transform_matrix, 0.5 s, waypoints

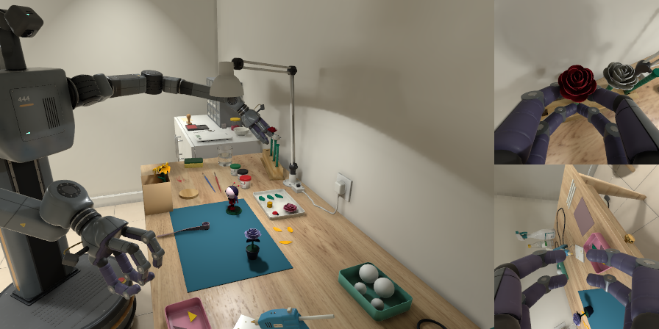R 855 -283 131, 86 2 -50, -50 -1 -86, 29, tips 22 -24 156, 22 24 156, -22 25 157, -22 -25 156. L 698 755 149, 66 21 -72, 30 -95 0, 1, tips 22 11 176, 22 -10 176, -22 -6 175, -22 8 175. Camera 1266 -674 599, -41 84 -36, 90 44 1
right matrix: 0.022 -0.504 0.864 0.855 -1.000 -0.015 0.017 -0.283 0.004 -0.864 -0.504 0.131; gripper: 0.029; thumb: 0.022 -0.024 0.156; index: 0.022 0.024 0.156; middle: -0.022 0.025 0.157; ring: -0.022 -0.025 0.156
left matrix: 0.683 0.304 0.663 0.698 0.218 -0.953 0.212 0.755 0.697 0.000 -0.718 0.149; gripper: 0.001; thumb: 0.022 0.011 0.176; index: 0.022 -0.010 0.176; middle: -0.022 -0.006 0.175; ring: -0.022 0.008 0.175

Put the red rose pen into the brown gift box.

right matrix: 0.022 -0.503 0.864 0.855 -1.000 -0.015 0.017 -0.283 0.004 -0.864 -0.504 0.131; middle: -0.022 0.026 0.157
left matrix: 0.684 0.304 0.663 0.681 0.218 -0.953 0.212 0.717 0.696 0.000 -0.718 0.212; gripper: 0.000; thumb: 0.022 0.001 0.172; index: 0.022 0.003 0.169; middle: -0.022 0.008 0.169; ring: -0.022 -0.006 0.169
